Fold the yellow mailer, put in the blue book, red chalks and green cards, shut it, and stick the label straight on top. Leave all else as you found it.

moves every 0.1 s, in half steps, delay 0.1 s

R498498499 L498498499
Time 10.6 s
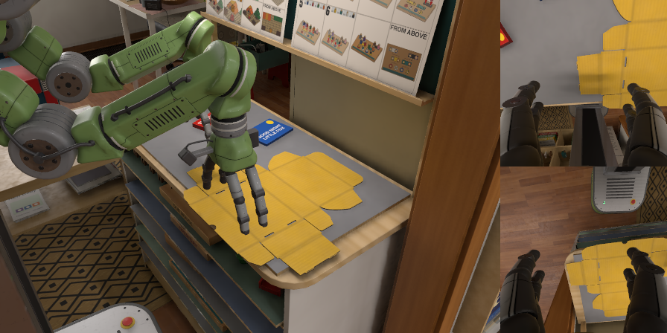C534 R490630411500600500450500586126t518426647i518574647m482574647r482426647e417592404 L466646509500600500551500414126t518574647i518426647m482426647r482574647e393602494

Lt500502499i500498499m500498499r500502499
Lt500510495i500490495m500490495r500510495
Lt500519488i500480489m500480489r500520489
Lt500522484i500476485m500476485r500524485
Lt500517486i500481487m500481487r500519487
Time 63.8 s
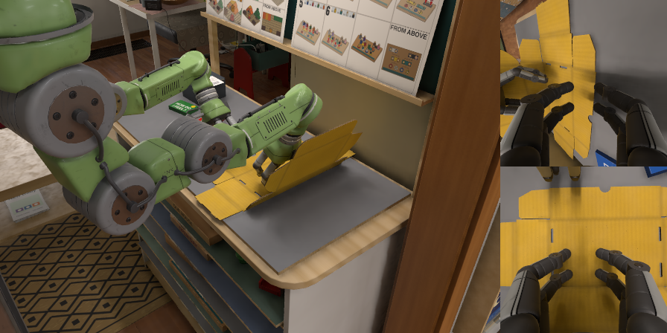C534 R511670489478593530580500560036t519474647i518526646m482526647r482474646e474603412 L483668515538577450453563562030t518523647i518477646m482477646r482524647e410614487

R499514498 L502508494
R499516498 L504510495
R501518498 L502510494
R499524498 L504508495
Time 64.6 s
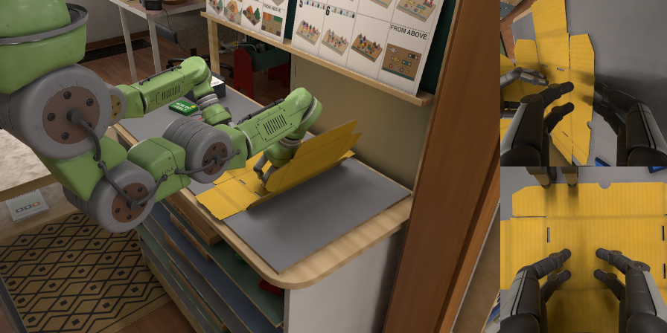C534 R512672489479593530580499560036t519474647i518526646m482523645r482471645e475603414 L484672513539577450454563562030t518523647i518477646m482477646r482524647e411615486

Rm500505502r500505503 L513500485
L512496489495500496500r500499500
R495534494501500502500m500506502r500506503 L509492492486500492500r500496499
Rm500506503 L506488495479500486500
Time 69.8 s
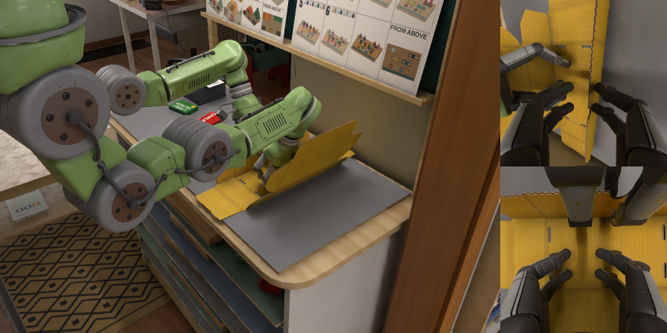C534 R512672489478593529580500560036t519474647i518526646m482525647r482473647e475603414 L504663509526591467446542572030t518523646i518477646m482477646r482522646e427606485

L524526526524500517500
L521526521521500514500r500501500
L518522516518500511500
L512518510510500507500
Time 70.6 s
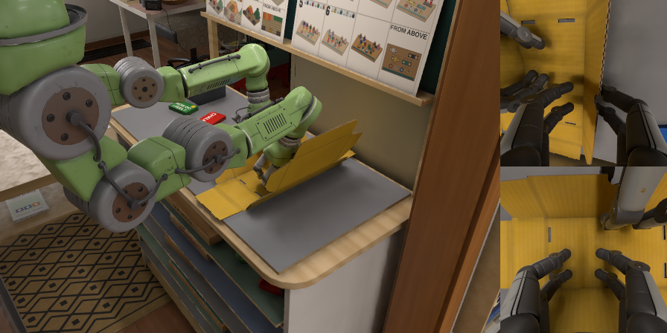C534 R512672489478593529580500560036t519474647i518526646m482526647r482474647e475603414 L508669515513598484441521578030t518523646i518477646m482477646r482523646e435603485

hold
L503506503
L505508504
L507508506
hold
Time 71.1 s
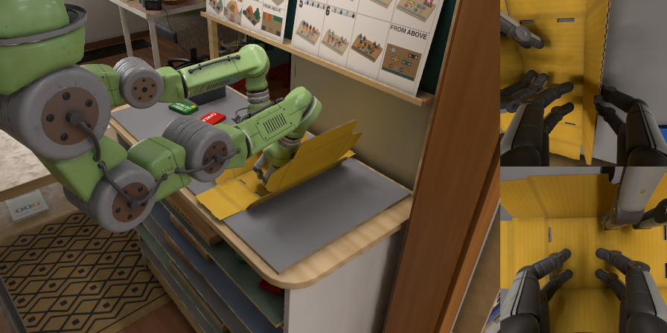C534 R511672489478593529580500560036t519474647i518526646m482526646r482474646e475603414 L508670515513598484441521578030t518523646i518477646m482477646r482523646e436603486

L505504504
Rm500515503
hold
R504504501500500500500r500508501
hold
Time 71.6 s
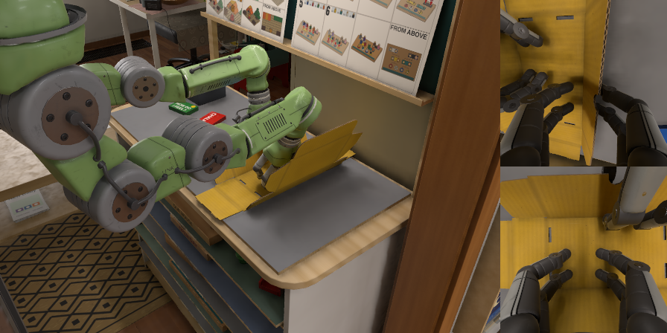C534 R511672489478593529580500560036t519474647i518526646m482526646r482475647e475603414 L508670515513598484441521578030t518523646i518477646m482477646r482523646e436603486

Rr500503500
R497506497m500507502r500495500
Rm500508502r500493499
Rm500507502
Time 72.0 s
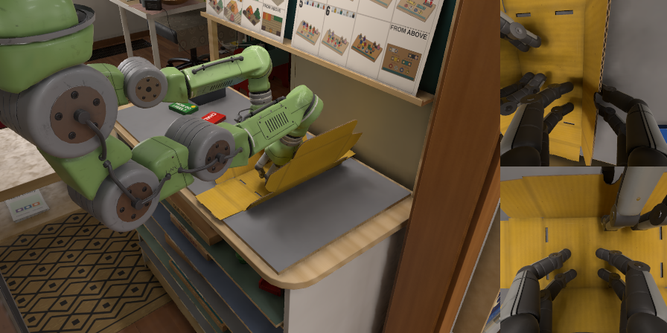C534 R512672490479593529580500560036t519474647i518526646m482531648r482478647e475603413 L509670516513598483441521578030t518523646i518477646m482477646r482523646e435603485

Rm500504501
Rm500502500
R500500500500500500500m500501500
Rm500501500
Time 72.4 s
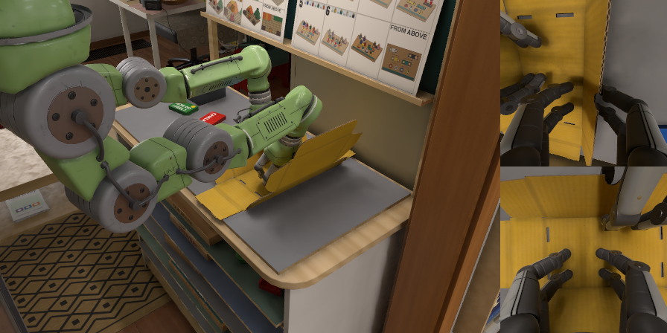C534 R512672489479593530580499560036t519474647i518526646m482532648r482474646e475603413 L509670516513598484441521578030t518523646i518477646m482477646r482523646e435603485

Rm500499500
Rm500497499
Rm500496499
Rt500494500i500506500m500501499r500494500 Lt500496500i500505500m500505500r500496500
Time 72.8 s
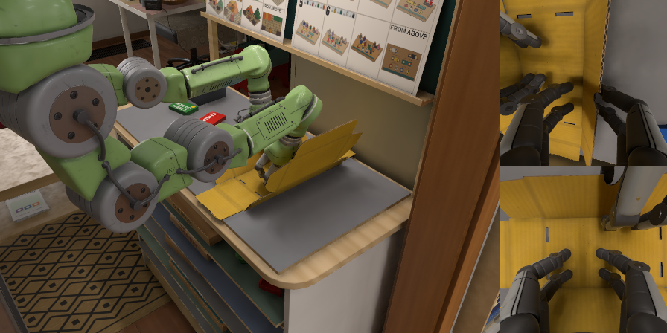C534 R512672490479593529580499560036t519474647i518526646m482530648r482474646e475603413 L509670516513598484441521578030t518523646i518477646m482477646r482523646e435603485

Rt500490500i500510500m500506499r500490500
Lt500496500i500505500m500505500r500496500
Lt500496500i500505500m500505500r500496500
Lt500496500i500505500m500505500r500496500
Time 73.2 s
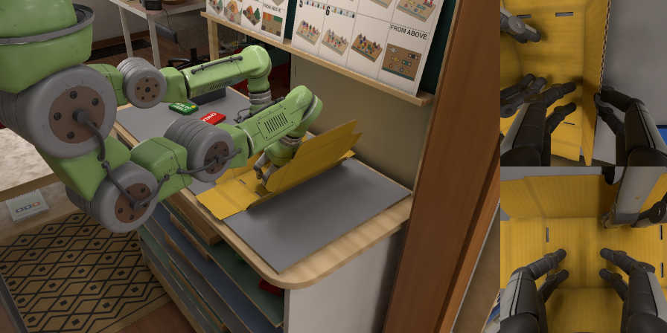C534 R512672490479593529580499560054t519465647i518535646m482535647r482465646e475603413 L509670516513598483441521578020t518518646i518482647m482482647r482519646e435603485

Lt500496500i500505500m500505500r500496500
Lt500496500i500505500m500505500r500496500
Lt500496500i500505500m500505500r500496500
Lt500495500i500505500m500505500r500496500
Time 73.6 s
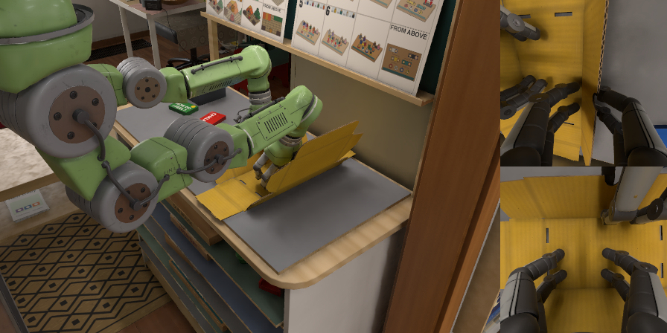C534 R512672490479593529580499560055t519464647i518536646m482536646r482464646e475603413 L509670516513598484441521578010t518514646i518488647m482488647r482514646e435603485

Lt500495500i500505500m500505500r500496500
Lt500501500i500505500m500505500r500496500
Lt500502500i500505500m500505500r500496500
R494502498 Lt500499500i500501500m500501500r500499500
